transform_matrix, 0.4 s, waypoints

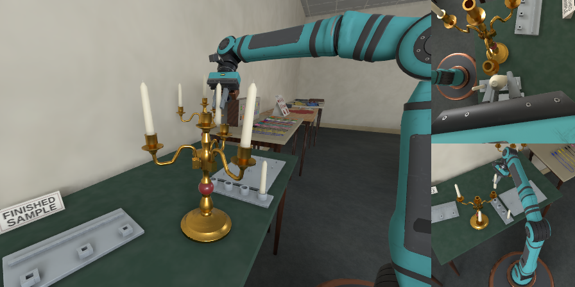R 628 175 347, -26 45 -86, 87 50 0, 18. Base. Camera 67 605 411, 77 -58 -28, -60 -80 1
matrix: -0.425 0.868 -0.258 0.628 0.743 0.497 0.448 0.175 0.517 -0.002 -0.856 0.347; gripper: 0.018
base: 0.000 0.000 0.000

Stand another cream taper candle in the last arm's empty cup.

matrix: -0.414 0.868 -0.274 0.570 0.725 0.497 0.477 0.191 0.550 -0.002 -0.835 0.389; gripper: 0.010
